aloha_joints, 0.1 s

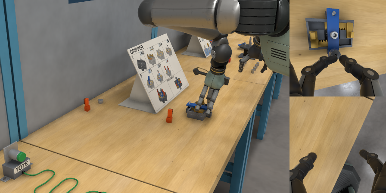R joints 108 41 -123 124 -72 -22 -73, 502 -248 144, 35 -18 -92, -44 -90 0, 89, tips 0 -54 146, 23 103 129, 0 53 147, -23 102 129. L joints 86 30 -110 131 -69 -34 -51, 398 75 83, 29 -15 -95, 50 -82 28, 3, tips 0 12 144, 23 -101 130, 0 -8 145, -23 -102 130. Torso joints 831. Base. Camera -632 969 619, 81 -45 -37, -47 -88 4
[1.505, 0.528, -1.913, 2.286, -1.199, -0.599, -0.887, 0.02, 0.000, 0.012, 0.144, 0.023, -0.101, 0.130, 0.000, -0.008, 0.145, -0.023, -0.102, 0.130, 1.886, 0.709, -2.149, 2.169, -1.254, -0.389, -1.269, 0.71, 0.000, -0.054, 0.146, 0.023, 0.103, 0.129, 0.000, 0.053, 0.147, -0.023, 0.102, 0.129, 0.831, 0.000, 0.000, 0.000]

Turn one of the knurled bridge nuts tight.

[1.488, 0.511, -1.872, 2.258, -1.254, -0.547, -0.439, 0.00, 0.000, 0.012, 0.145, 0.023, -0.102, 0.129, 0.000, -0.010, 0.147, -0.023, -0.102, 0.129, 1.885, 0.709, -2.149, 2.169, -1.254, -0.389, -1.269, 0.71, 0.000, -0.054, 0.145, 0.023, 0.102, 0.129, 0.000, 0.053, 0.147, -0.023, 0.103, 0.129, 0.831, 0.000, 0.000, 0.000]
